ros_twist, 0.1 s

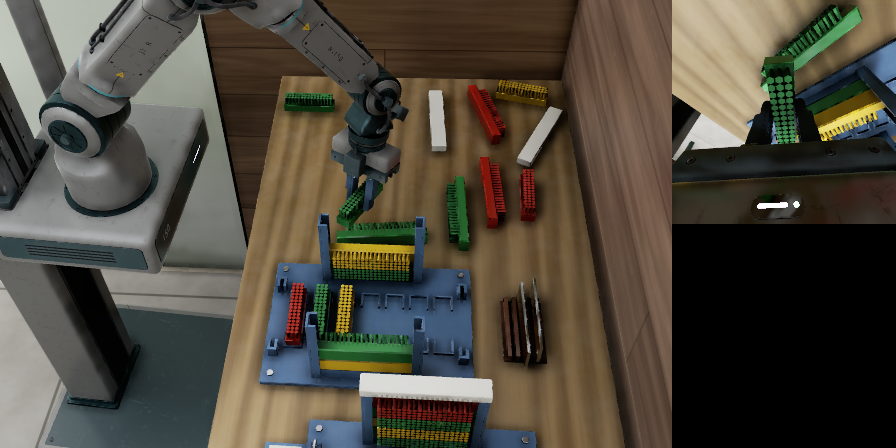R 498 43 921, -9 -17 -98, 90 -44 -1, 24. Base. Camera 636 -889 1928, -13 65 -75, 99 15 -4

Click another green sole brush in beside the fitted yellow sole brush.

twist: {linear: {x: 0.063, y: -0.213, z: 0.032}, angular: {x: 0.01, y: 0.01, z: 0.65}}
gripper: {position: 0.000}
cmd_vel: {linear: {x: 0.000, y: 0.000}, angular: {z: 0.00}}
